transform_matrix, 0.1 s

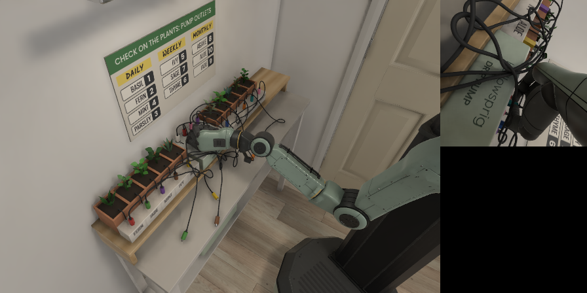R 376 -635 180, -2 -99 -17, 100 -3 7, 0, tips 20 42 129, 25 67 131, 8 54 75, -13 52 67. Base. Camera 733 49 884, -39 -57 -72, -83 56 0
matrix: 0.074 0.997 -0.018 0.376 0.167 -0.030 -0.985 -0.635 -0.983 0.070 -0.169 0.180; gripper: 0.000; thumb: 0.020 0.042 0.129; index: 0.025 0.067 0.131; middle: 0.008 0.054 0.075; ring: -0.013 0.052 0.067
base: 0.000 0.000 0.000

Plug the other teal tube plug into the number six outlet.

matrix: 0.078 0.997 -0.017 0.376 0.168 -0.030 -0.985 -0.636 -0.983 0.074 -0.170 0.177; thumb: 0.025 0.061 0.119; index: 0.028 0.050 0.120
